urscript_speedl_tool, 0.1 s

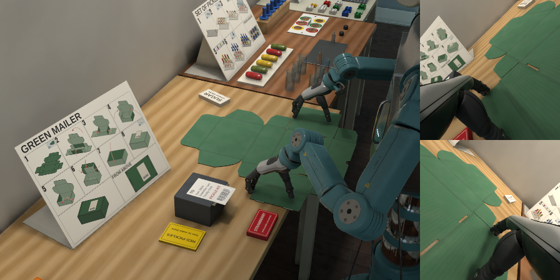R 348 1043 1709, 6 100 -3, -92 7 39, 96, tips 15 -13 123, 21 106 124, 4 106 125. L 171 1044 1299, 7 100 -3, 93 -8 -37, 96, tips 15 12 123, 21 -106 124, 5 -106 125. Base. Camera 1912, 0 55 83, 100 0 0

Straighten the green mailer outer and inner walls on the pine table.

speedl(in_tool([0.019, -0.040, -0.042, 0.04, 0.09, 0.10]), a=5) # right
rq_move(0) # right
set_thumb([0.000, 0.000, 0.000]) # right
set_index([0.000, 0.000, 0.000]) # right
set_middle([0.000, 0.000, 0.000]) # right
speedl(in_tool([-0.024, 0.014, -0.034, 0.00, -0.05, 0.28]), a=5) # left
rq_move(0) # left
set_thumb([0.000, 0.000, 0.000]) # left
set_index([0.000, 0.000, 0.000]) # left
set_middle([0.000, 0.000, 0.000]) # left
set_base([0.000, 0.000, 0.00])
